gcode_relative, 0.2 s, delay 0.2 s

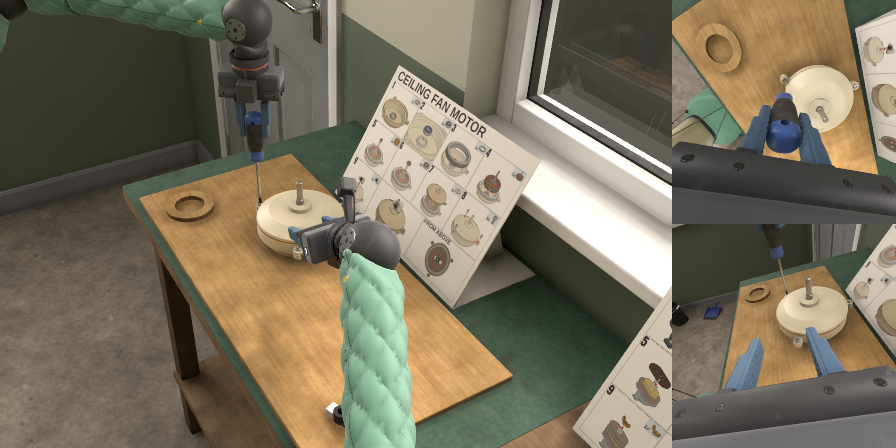R 735 -25 163, 2 91 -41, 100 -3 0, 52. L 751 219 227, 0 0 -100, 78 -62 0, 32. Base. Camera 259 -941 936, 40 70 -60, 87 -50 0

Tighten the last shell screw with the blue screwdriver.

T1 G91 G1 X-0.3 Y-0.4 Z0.2
T2 G91 G1 X-1.0 Y0.3 Z-1.2 A-0.1 B0.0 C-15.9 S23.0
